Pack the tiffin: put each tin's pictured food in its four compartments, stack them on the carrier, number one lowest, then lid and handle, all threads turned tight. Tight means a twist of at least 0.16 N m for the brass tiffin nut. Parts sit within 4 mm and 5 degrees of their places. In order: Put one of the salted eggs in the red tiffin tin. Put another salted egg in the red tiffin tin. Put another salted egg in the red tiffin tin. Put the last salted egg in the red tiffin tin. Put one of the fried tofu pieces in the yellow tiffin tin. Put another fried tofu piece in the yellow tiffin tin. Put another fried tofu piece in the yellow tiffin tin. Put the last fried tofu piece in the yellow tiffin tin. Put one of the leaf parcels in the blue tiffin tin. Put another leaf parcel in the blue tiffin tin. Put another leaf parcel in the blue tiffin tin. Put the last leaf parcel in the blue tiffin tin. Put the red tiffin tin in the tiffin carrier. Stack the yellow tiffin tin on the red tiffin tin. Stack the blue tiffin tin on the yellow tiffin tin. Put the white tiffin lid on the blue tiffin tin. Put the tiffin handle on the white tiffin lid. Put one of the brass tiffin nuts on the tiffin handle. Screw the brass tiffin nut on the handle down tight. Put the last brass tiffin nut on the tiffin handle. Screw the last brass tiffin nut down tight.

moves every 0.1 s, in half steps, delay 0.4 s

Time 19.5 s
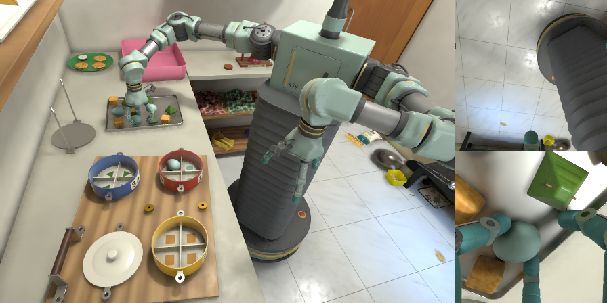C544 R421673476499600501539501408051t500469647i532519646m472516649e461590530 L557622364500600500417500556142t500582647i571459647m429459647e624568342

R501454499
R504430496
R514412489500494500500
R529410475500488500500
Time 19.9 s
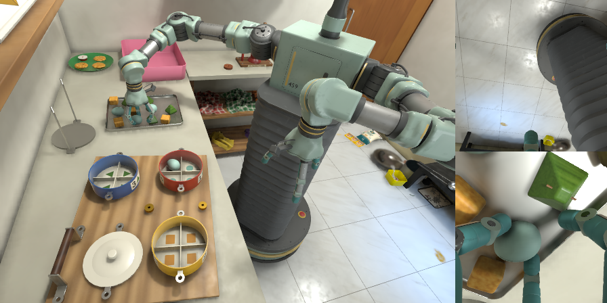C544 R421672476499600501539501408050t500470647i532519646m473517649e461590530 L557622364500600500417500556142t500582647i571459647m429459647e624568342

R549424456500478500500
R569444437500470500500
R587464420500462500500
R594474410500458500500e477506447
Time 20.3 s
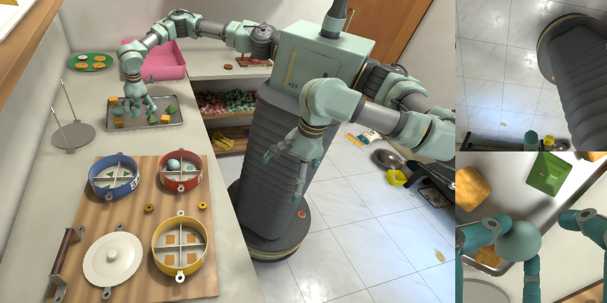C544 R422661475499600501541501409050t500470647i532519646m473517649e461588532 L557622364500600500417500556142t500582647i571459647m429459647e624568342

R597484407501456499500e475506436
R598488406501456499500
R600492408501456499500
R600494408499456499500
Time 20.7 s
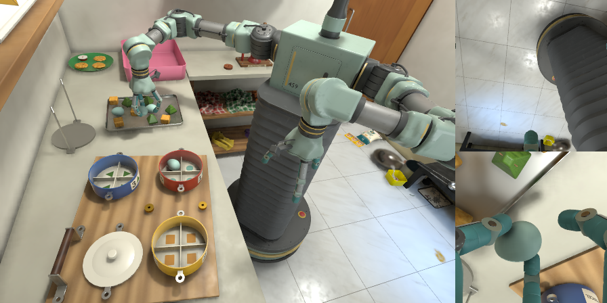C544 R437651461499600500561501420050t500470647i532519646m473517649e459587527 L557622364500600500417500556142t500582647i571459647m429459647e624568342

R600496408499456499500
R600500408499456499500
R600502408500454500500
R598506409500456500500e496510380
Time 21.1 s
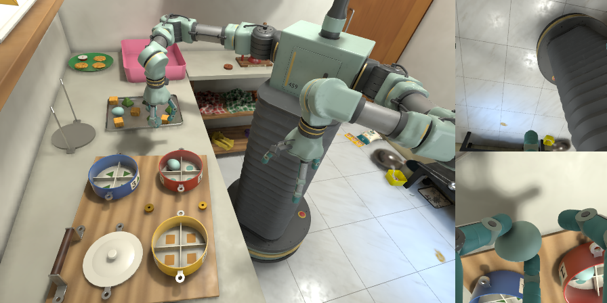C544 R454650443499600501580501440050t500470647i532519646m473517649e455589513 L557622364500600500417500556142t500582647i571459647m429459647e624568342

R593508414500458500500
R584510423499464499500
R564508442499472499500
R545504460499480499500
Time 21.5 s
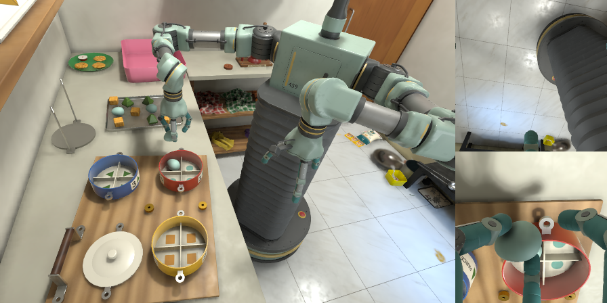C544 R472650426499600501594501465050t500470647i532519646m473517649e453592493 L557622364500600500417500556142t500582647i571459647m429459647e624568342

R523500481
hold
hold
hold
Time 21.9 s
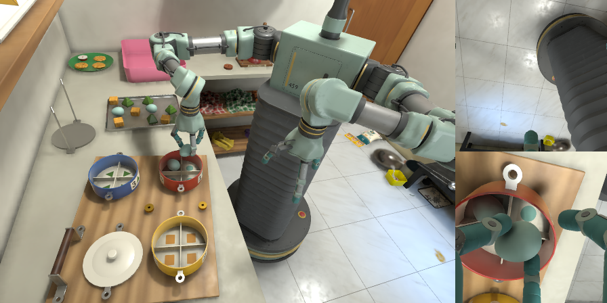C544 R484652414500600501599500484050t500470647i532519646m473517649e454593478 L557622364500600500417500556142t500582647i571459647m429459647e624568342

hold
R501498501
hold
hold
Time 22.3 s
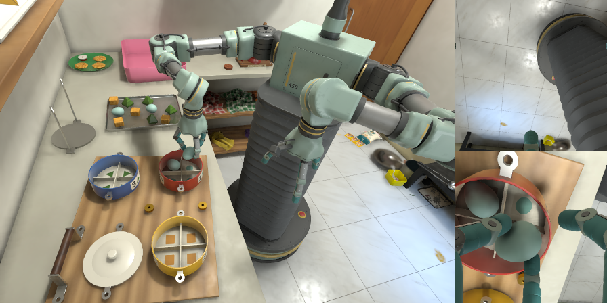C544 R485653413500600500599500486050t500470647i532519646m473517649e454593476 L557622364500600500417500556142t500582647i571459647m429459647e624568342

R501510504
R501526507
R503550509
R503562509
R504564507
R504552504
R504534504
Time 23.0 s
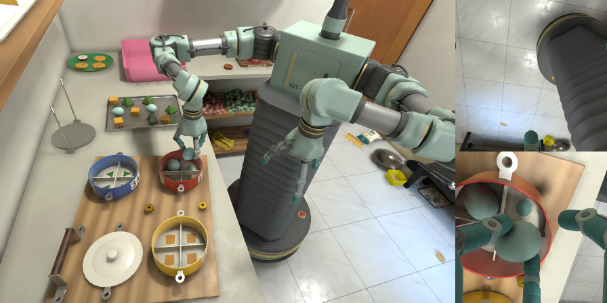C544 R485655413500600500599500486050t500470647i532519646m473517649e454595477 L557622364500600500417500556142t500582647i571459647m429459647e624568342

R503520503
hold
hold
hold
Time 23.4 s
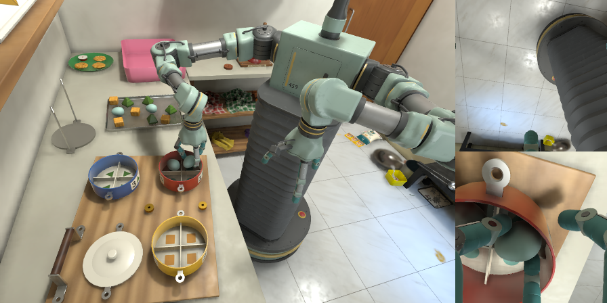C544 R485667415500600500599500486050t500470647i532519646m473517649e455602478 L557622364500600500417500556142t500582647i571459647m429459647e624568342

Rt500497500m497502500
Rt500498499
Rt500498499
Rt500497500m498501500
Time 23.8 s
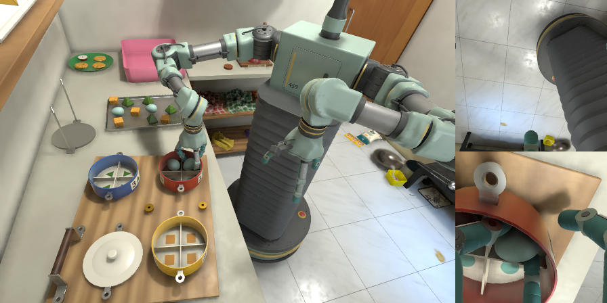C544 R485669415500600500599500486050t500470647i532519646m473517649e456603478 L557622364500600500417500556142t500582647i571459647m429459647e624568342

Rt500495500m498501499
Rt500496500m498500499
Rt500498500m498500499
Rm498500499
hold
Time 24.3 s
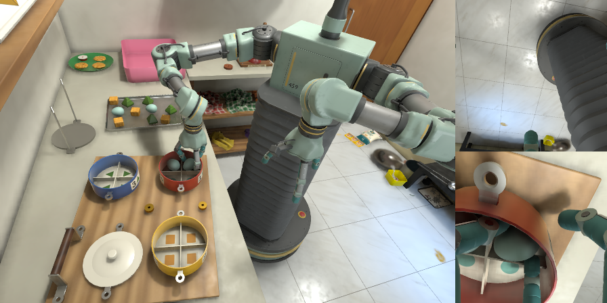C544 R485669415500600500599500486054t500468646i532519646m470519649e456603478 L557622364500600500417500556142t500582647i571459647m429459647e624568342

Rm500500499
hold
hold
R501490501
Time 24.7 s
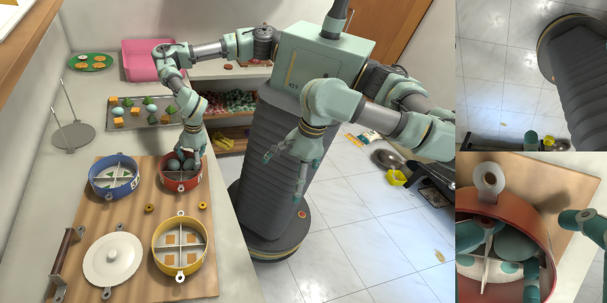C544 R485669415500600500599500486058t500464646i532519646m468519648e456603478 L557622364500600500417500556142t500582647i571459647m429459647e624568342

R501478501
R501456501
R500438506500498500500
R491424520500492500500
R479424539500486500500
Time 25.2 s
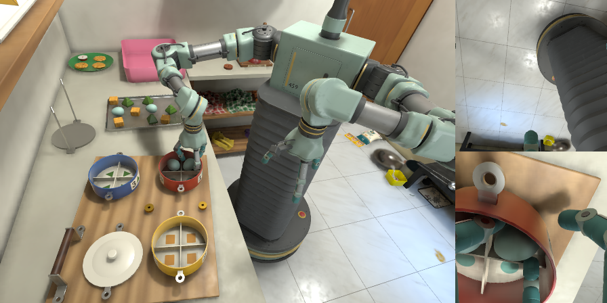C544 R485668415500600500599500486058t500464647i532519646m468519647e456602478 L557622364500600500417500556142t500582647i571459647m429459647e624568342

R462440567501476501500
R450458587500470500500
R440474602500464500500
R434482607500462500500
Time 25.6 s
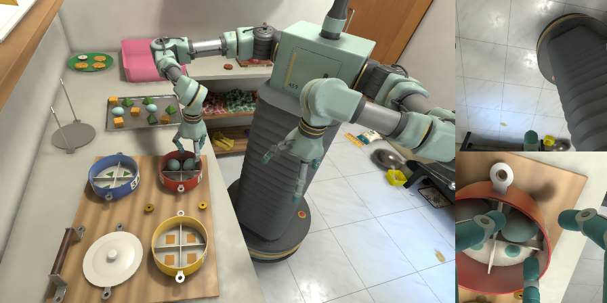C544 R484658417500600500599500488058t500464647i532519646m468519647e454597479 L557622364500600500417500556142t500582647i571459647m429459647e624568342

R434488610501460501500
R434492610501460501500
R434496610500460500500
R434498610500460500500
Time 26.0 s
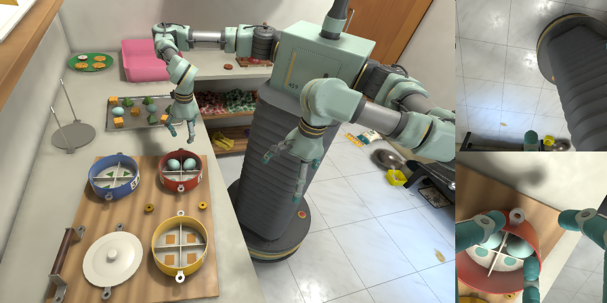C544 R473650435500600500599500511058t500464647i532519646m468519647e453589502 L557622364500600500417500556142t500582647i571459647m429459647e624568342

R434498610500460500500
R434500610501458501500
R434502610501458501500
R435504609501458501500
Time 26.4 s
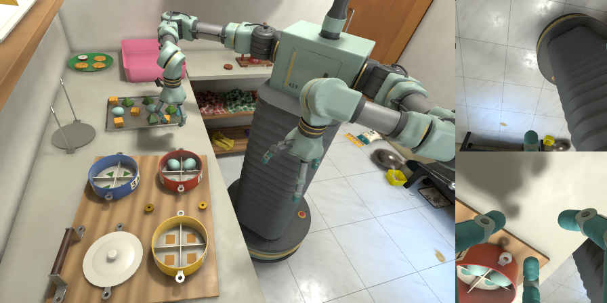C544 R460650455500600500594500535058t500464647i532519646m468519647e459586526 L557622364500600500417500556142t500582647i571459647m429459647e624568342

R435508609500460500500e542494567
R437510607500460500500e540496559
R440512602501464501500e533500546
R447510589501466501500
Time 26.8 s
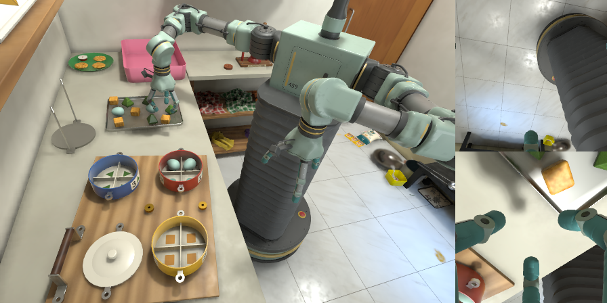C544 R450650473500600500583500555058t500464647i532519646m468519647e465584539 L557622364500600500417500556142t500582647i571459647m429459647e624568342

R460508568501474501500
R473504547500482500500
R487500524
hold
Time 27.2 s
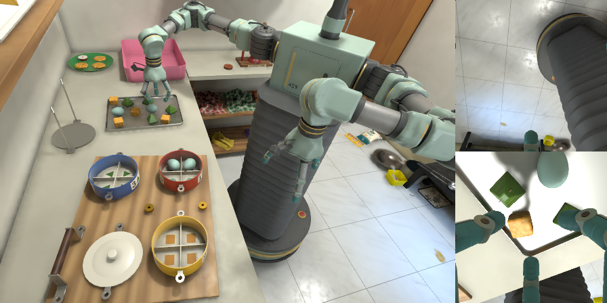C544 R437653494500600500566500575058t500464647i532519646m468519647e475583552 L557622364500600500417500556142t500582647i571459647m429459647e624568342

hold
hold
hold
hold
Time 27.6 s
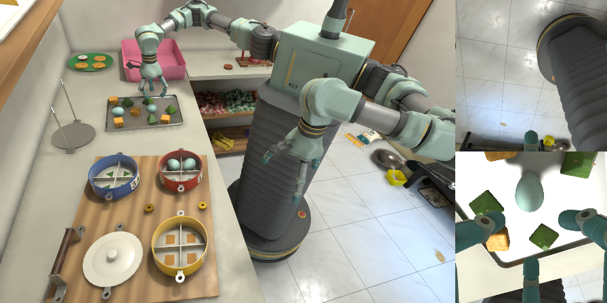C544 R433654500500600500560500580058t500464647i532519646m468519647e476582554 L557622364500600500417500556142t500582647i571459647m429459647e624568342

hold
R504496499
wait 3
R503514500500496500500t500498500
R503536500500494500500
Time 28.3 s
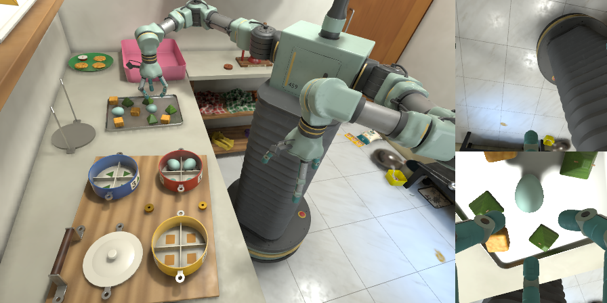C544 R433654500500600500560500580058t500464647i532519646m468519647e476582554 L557622364500600500417500556142t500582647i571459647m429459647e624568342

R503562500500492500500
R500574500501492501500
R503572500
R501558501499496501500
R503538500
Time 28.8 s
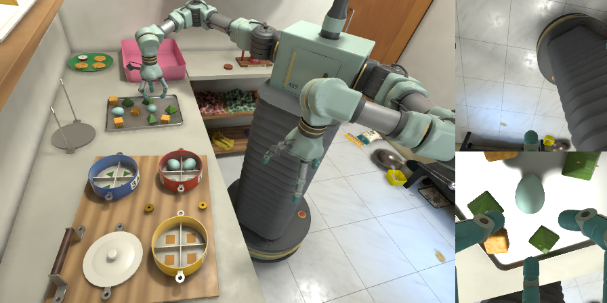C544 R433657499500600500559500581059t500463647i532519646m468519647e476582554 L557622364500600500417500556142t500582647i571459647m429459647e624568342

R503522500
R503508500
hold
hold
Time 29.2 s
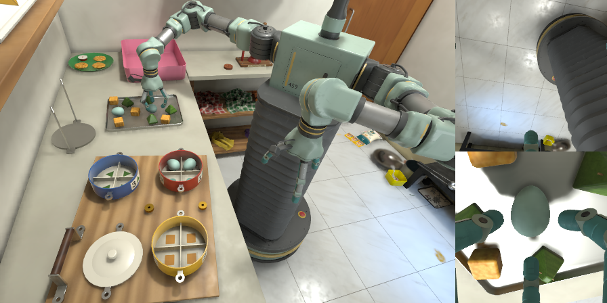C544 R433670499500600501556500583059t500462647i532519646m468519647e473584551 L557622364500600500417500556142t500582647i571459647m429459647e624568342

hold
Rt500504501i498499501
hold
Rt500504500
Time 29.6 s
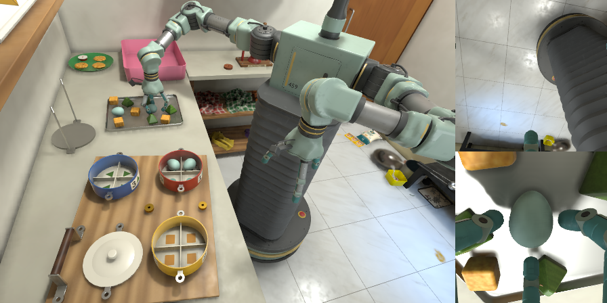C544 R433673499500600500555500583059t500462647i532519646m468519647e473584550 L557622364500600500417500556142t500582647i571459647m429459647e624568342

Rt500505500i498499501
hold
Rt500503500i498499501
hold
Ri497498500
Ri497498500
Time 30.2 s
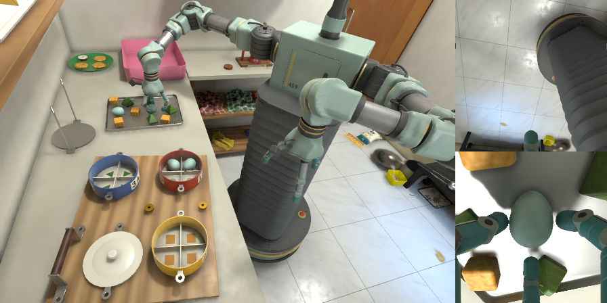C544 R433673499500600500555500583053t500469647i530517648m468519647e473584550 L557622364500600500417500556142t500582647i571459647m429459647e624568342

Ri497498500
Rt500501499i497498500
Rt500500499
hold
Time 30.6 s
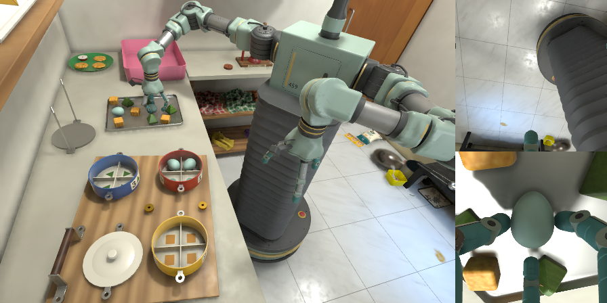C544 R433673499500600500555500583051t500470647i528516648m468519647e473584550 L557622364500600500417500556142t500582647i571459647m429459647e624568342

Rt500501499i498498499
R503490500t500502499
R503480500t500503499
R501456501
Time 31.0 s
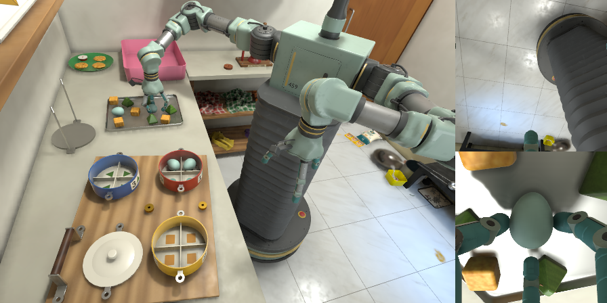C544 R433673499500600500555500583050t500469647i527516649m468519647e473584550 L557622364500600500417500556142t500582647i571459647m429459647e624568342

R503436500
R509418489500502500500e508496512
R519414474500504500500e503502503
R529424450500508500500
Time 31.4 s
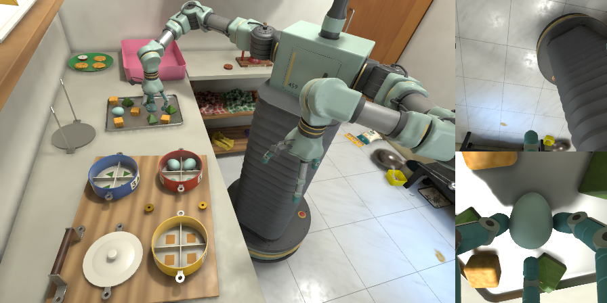C544 R433670499500600500555500583050t500469646i527516648m468519647e473583551 L557622364500600500417500556142t500582647i571459647m429459647e624568342

R540442429501512501500
R552462406501516499500
R559474394501518499500
R562482388500518500500
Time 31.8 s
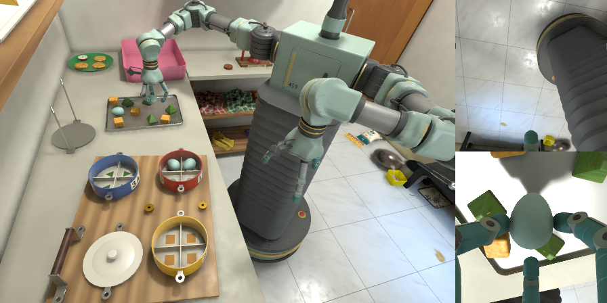C544 R434658497500600500557501583050t500469646i527516648m468519647e475583553 L557622364500600500417500556142t500582647i571459647m429459647e624568342

R562486388500518500500
R563488387500518500500
R563490387500518500500
R563492387500518500500e452506391
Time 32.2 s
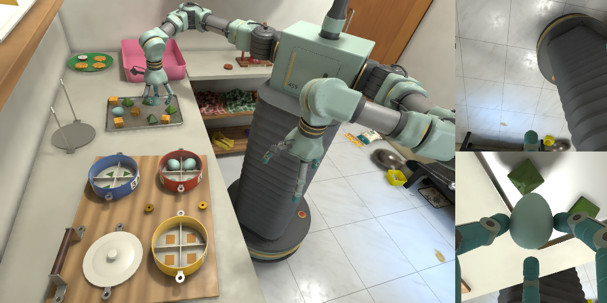C544 R443651480500600500564500577050t500469646i527516648m468519647e470584546 L557622364500600500417500556142t500582647i571459647m429459647e624568342

R563496387499518499500
R563496387499520499500
R563496387499520501500
R563496387499520501500
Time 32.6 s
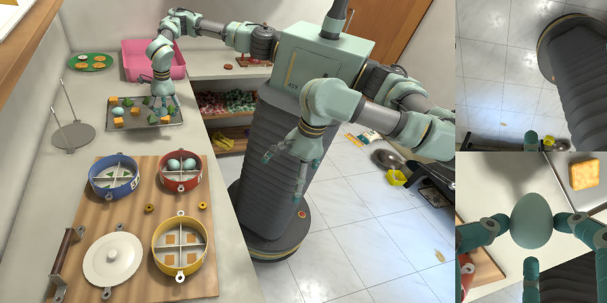C544 R455650456500600501574500568050t500469646i527516648m468519647e459586526 L557622364500600500417500556142t500582647i571459647m429459647e624568342

R563498387499518501500
R563502387499518499500
R562504388500518500500
R562506388500518500500
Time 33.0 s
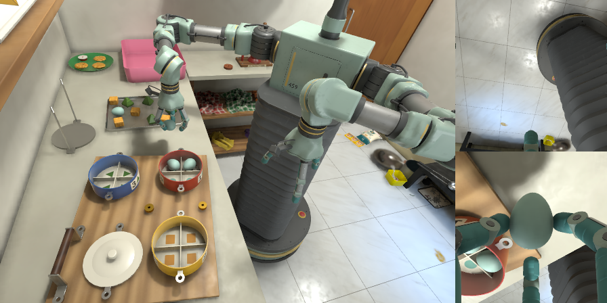C544 R465649438499600500580500559050t500469646i527516648m468519647e454587510 L557622364500600500417500556142t500582647i571459647m429459647e624568342

R563506390500518500500
R559508397499518501500
R552506409499516501500
R538504433499512501500
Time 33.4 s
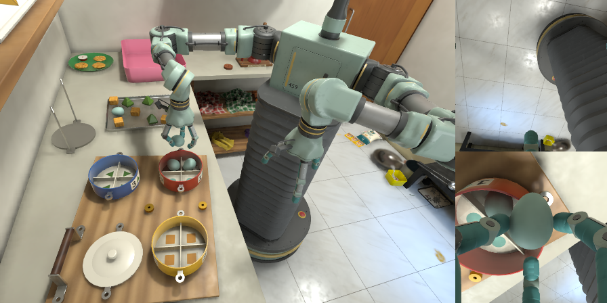C544 R476650417500600501587500550050t500469646i527516648m468519647e453590486 L557622364500600500417500556142t500582647i571459647m429459647e624568342

R525502454
R513500476497504500500
hold
hold
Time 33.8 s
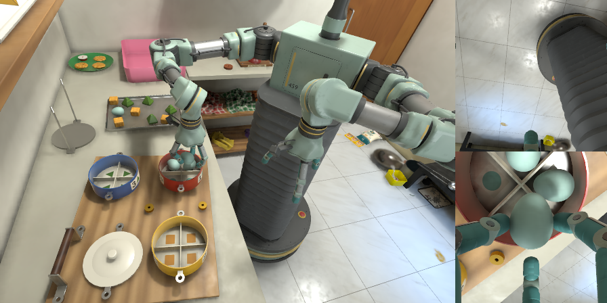C544 R486652397499600501592500539050t500469646i527516648m468519647e458593461 L557622364500600500417500556142t500582647i571459647m429459647e624568342

R501496504500500500500
hold
R501500501
R500512500
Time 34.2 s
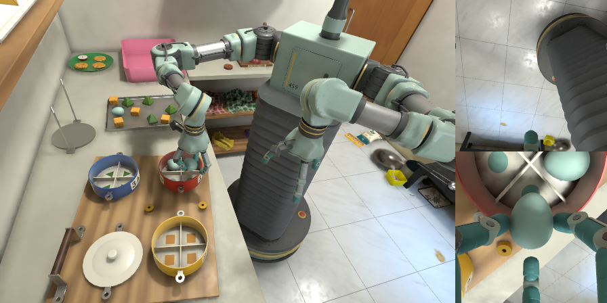C544 R488653394500600500593500538050t500469646i527516648m468519647e460594458 L557622364500600500417500556142t500582647i571459647m429459647e624568342

R500526500
R501548501
R503562500501500499500
R503562500
R504552499
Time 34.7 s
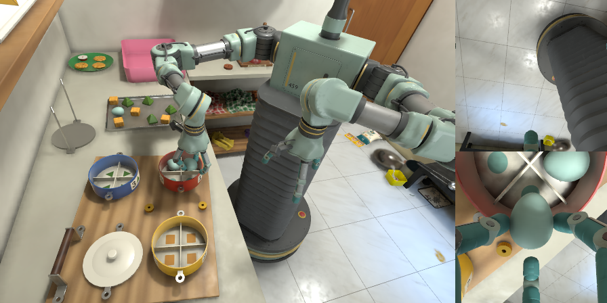C544 R488653394500600500593500538050t500469646i527516648m468519647e460594458 L557622364500600500417500556142t500582647i571459647m429459647e624568342

R503534500
R503520500
hold
hold
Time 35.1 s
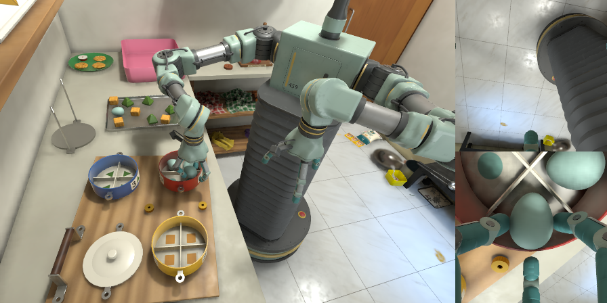C544 R488665393500600501593499538050t500469646i527516648m468519647e461602458 L557622364500600500417500556142t500582647i571459647m429459647e624568342

hold
hold
hold
hold
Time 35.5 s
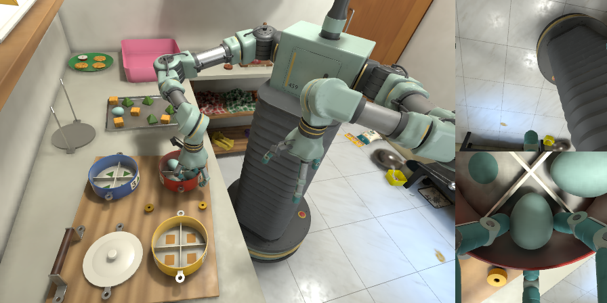C544 R488669393500600501593499538050t500469646i527516648m468519647e461603458 L557622364500600500417500556142t500582647i571459647m429459647e624568342

R500498503
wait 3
Rt500497500i502501500
Rt500496500i503502500
Rt500496500
Rt500498500
Ri502501499
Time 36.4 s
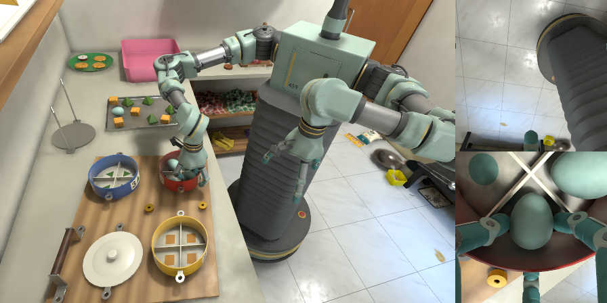C544 R488669393500600501593499538050t500469646i527516648m468519647e461604458 L557622364500600500417500556142t500582647i571459647m429459647e624568342

hold
Rt500501500i501500499
hold
hold
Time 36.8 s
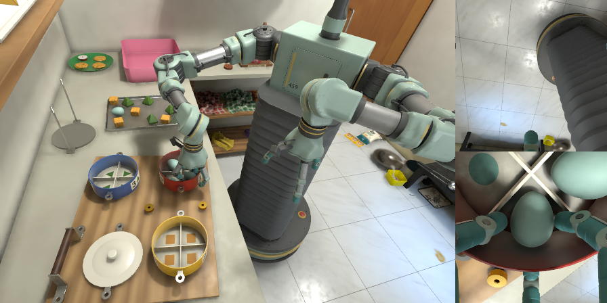C544 R488669393500600501593499538054t500466646i529517648m468519647e461604458 L557622364500600500417500556142t500582647i571459647m429459647e624568342

R503488503t500499501
R503478503i501500500
R500456503t500498500
R498438507t500499500
R491426520
